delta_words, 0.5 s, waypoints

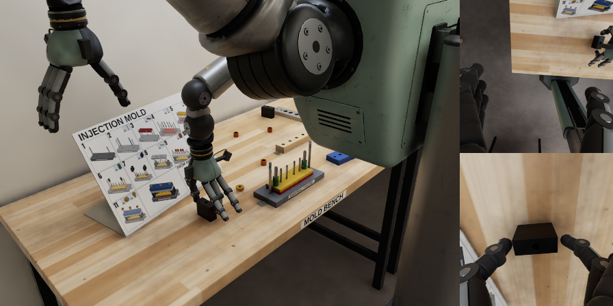R -88 608 911, 2 100 -1, 71 -2 -71, 64, tips 0 -42 145, 23 103 129, 0 40 147, -23 100 132. L -272 243 686, 0 100 0, 72 0 69, 126, tips 0 76 145, 23 -74 147, 0 -74 147, -23 -74 147. Base. Camera 655, -2 45 89, 100 4 0

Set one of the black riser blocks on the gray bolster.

R right 0 close 26t500507500i500500501m500490499r500503497 L right 0 B500500500
